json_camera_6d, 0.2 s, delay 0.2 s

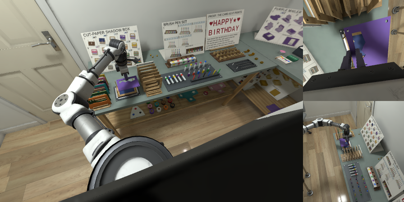R -173 -160 761, 1 54 84, 32 79 -52, 15. Base. Camera 643, 0 -57 -82
{"arm": {"position": [-0.173, -0.160, 0.761], "rotation": [0.948, -0.273, 0.161, 0.317, 0.794, -0.519], "gripper": 0.015}, "base": [0.000, 0.000, 0.000]}

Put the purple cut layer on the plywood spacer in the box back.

{"arm": {"position": [-0.202, -0.162, 0.789], "rotation": [0.948, -0.283, 0.148, 0.319, 0.803, -0.504], "gripper": 0.000}, "base": [0.000, 0.000, 0.000]}
